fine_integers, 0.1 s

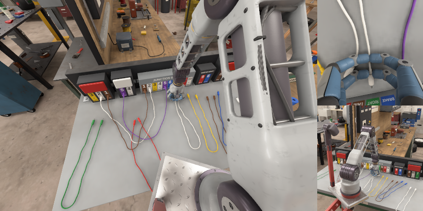R 731 230 -2, 1 0 -100, -23 97 0, 0, tips 18 -8 131, 18 5 130, -18 11 129, -18 -10 129. Base. Head 16 55. Camera 242 210 594, 55 16 -82, 28 -96 0
73134,22992,-228,-3677,31069,-4,0,1813,-763,13062,1842,521,13028,-1842,1103,12925,-1842,-1012,12932,0,0,0,2819,9624

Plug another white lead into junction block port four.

72701,22813,478,-3669,31065,-13,0,1823,1097,11498,1842,-2212,10679,-1842,-1461,10930,-1842,1553,10901,6,3,0,2817,9623
